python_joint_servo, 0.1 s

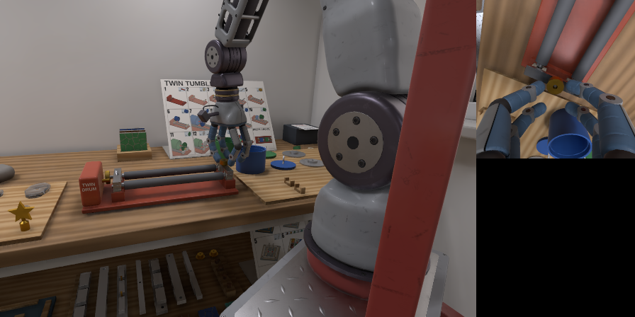R joints 17 15 129 -7 35 -7, 675 -132 78, -1 -7 -100, 100 -6 -1, 29, tips 18 -22 147, 18 23 146, -18 22 146, -18 -22 146. Torso joints 382. Base. Camera 205 420 290, 60 -75 -28, -78 -63 3
arm.servo_j([0.289, 0.265, 2.252, -0.122, 0.618, -0.129])
arm.gripper.move(0.029)
arm.move_thumb(0.018, -0.022, 0.147)
arm.move_index(0.018, 0.023, 0.146)
arm.move_middle(-0.018, 0.022, 0.146)
arm.move_ring(-0.018, -0.022, 0.146)
torso.move(0.382)
base.move(0.000, 0.000, 0.000)

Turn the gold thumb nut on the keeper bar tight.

arm.servo_j([0.289, 0.265, 2.252, -0.097, 0.589, -0.625])
arm.move_thumb(0.018, -0.023, 0.147)
